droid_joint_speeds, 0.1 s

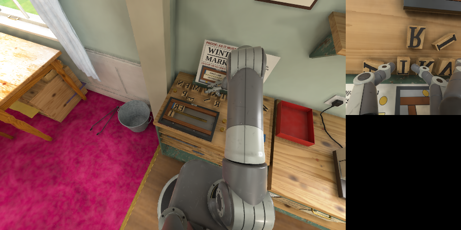R joints -18 62 -22 75 15 57 -118, 718 66 49, 0 5 -100, 2 100 5, 41, tips 0 -33 176, 30 125 157, 0 31 178, -30 122 159. Torso joints 886. Base. Camera 2 180 878, 46 17 -87, 35 -94 0

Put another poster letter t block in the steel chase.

[0.02, 0.06, 0.01, -0.06, 0.00, 0.00, 0.01, 0.73, 0.000, 0.000, 0.000, 0.000, 0.000, 0.000, 0.000, 0.000, 0.000, 0.000, 0.000, 0.000, 0.000, 0.000, 0.000, 0.00]
